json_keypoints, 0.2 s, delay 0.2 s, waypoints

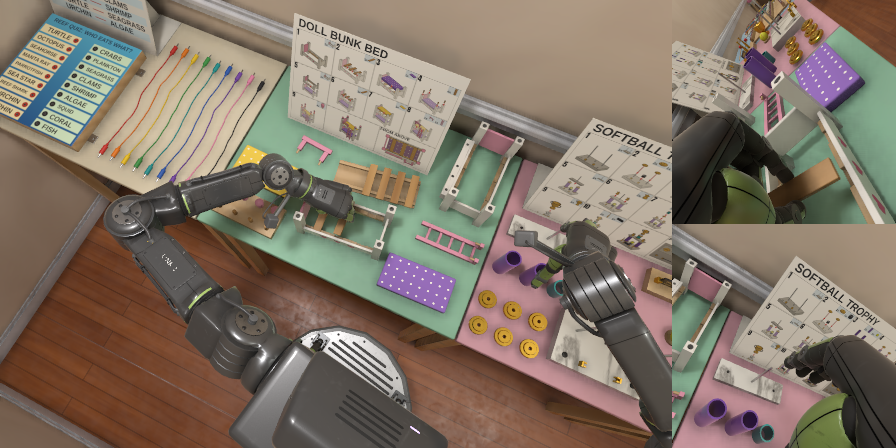R 477 -129 1090, 0 0 -100, 100 0 0, 96, tips 15 -12 123, 21 106 124, 4 106 125, -13 107 122, -28 104 102. L 391 258 832, 20 -21 -96, -23 94 -26, 7, tips 15 -31 124, 16 -61 125, 6 -46 63, -10 -43 56, -22 -41 51. Base. Camera 108 64 1829, 24 19 -95, 59 -80 -1
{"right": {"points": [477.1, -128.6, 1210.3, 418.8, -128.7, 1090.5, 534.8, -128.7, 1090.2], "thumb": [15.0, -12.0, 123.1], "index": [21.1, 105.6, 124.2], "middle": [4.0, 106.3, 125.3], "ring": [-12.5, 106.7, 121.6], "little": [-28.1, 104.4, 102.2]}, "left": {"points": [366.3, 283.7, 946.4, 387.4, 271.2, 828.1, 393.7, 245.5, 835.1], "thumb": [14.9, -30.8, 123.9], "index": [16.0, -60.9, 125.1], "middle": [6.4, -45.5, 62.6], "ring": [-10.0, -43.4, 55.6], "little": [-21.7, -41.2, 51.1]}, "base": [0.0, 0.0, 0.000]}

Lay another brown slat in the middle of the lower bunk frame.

{"right": {"points": [477.4, -129.1, 1210.2, 419.2, -129.1, 1090.2, 535.2, -129.2, 1090.1]}, "left": {"points": [366.7, 281.7, 942.4, 387.2, 264.9, 824.9, 392.3, 246.3, 830.2], "thumb": [15.8, -42.1, 120.5], "index": [17.4, -50.4, 121.9], "middle": [6.4, -44.8, 63.5], "ring": [-10.1, -43.7, 55.3], "little": [-21.1, -40.9, 52.1]}, "base": [0.1, -0.2, 0.000]}
